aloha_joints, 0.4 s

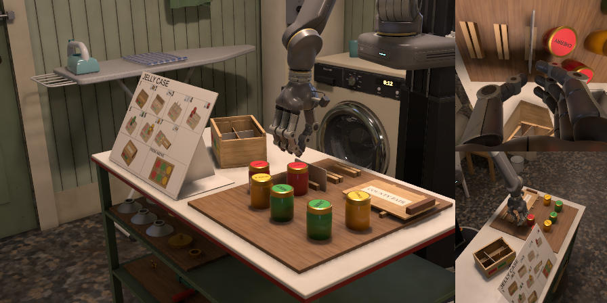R joints -41 43 -14 107 9 32 -10, 522 267 110, 7 1 -100, 95 31 7, 12, tips 0 -19 175, 30 17 178, 0 17 178, -30 17 178. Torso joints 835. Base. Camera 1110 1615 610, -27 -91 -33, -95 29 -4
[-0.723, 0.753, -0.238, 1.875, 0.161, 0.564, -0.173, 0.08, 0.000, -0.019, 0.175, 0.030, 0.017, 0.178, 0.000, 0.017, 0.178, -0.030, 0.017, 0.178, 0.835, 0.000, 0.000, 0.000]

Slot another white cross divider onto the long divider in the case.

[-0.719, 0.760, -0.230, 1.875, 0.174, 0.549, -0.167, 0.08, 0.000, -0.019, 0.176, 0.030, 0.017, 0.178, 0.000, 0.016, 0.178, -0.030, 0.018, 0.178, 0.835, 0.000, 0.000, 0.000]
